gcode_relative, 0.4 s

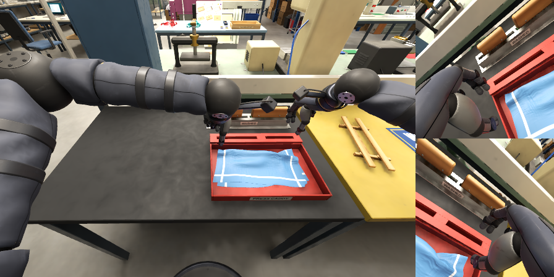R 556 -303 140, 0 0 -100, 100 1 0, 48, tips 15 15 125, 24 78 126, 6 79 125, -10 40 66, -21 39 60. L 501 -41 145, 0 0 -100, -100 -1 0, 48, tips 15 -16 124, 24 -78 125, 6 -78 125, -10 -40 66, -21 -39 59. Base. Head 0 45. Camera 131 0 497, 71 0 -71, 0 -100 0

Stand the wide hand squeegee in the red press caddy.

T1 G91 G1 X91.1 Y10.7 Z0.9
T2 G91 G1 X8.6 Y69.9 Z10.2 A0.0 B0.0 C0.0 S47.9
